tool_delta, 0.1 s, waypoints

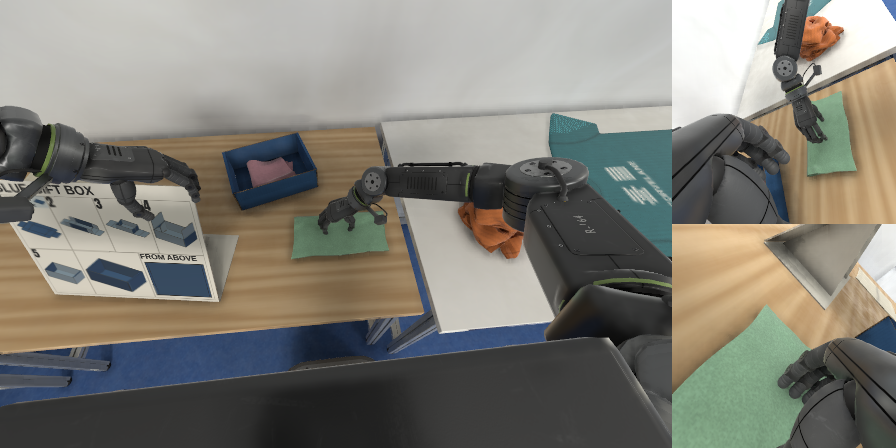R 6 615 375, -1 100 -1, -100 -1 -10, 55, tips 13 6 104, 18 73 105, 3 73 105, -10 74 102, -23 72 92. L -253 315 236, 0 100 0, -83 0 -55, 55, tips 12 -6 104, 18 -74 105, 3 -73 105, -11 -73 102, -23 -75 92. Base. Head -6 57. Camera 646, 0 84 54, 100 0 0

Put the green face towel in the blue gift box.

R500500508501500501501t500500500i500500500m500500500r500500501l499502499 L500501500500500500501t500500500i500500500r500501500l500500500 B499499499
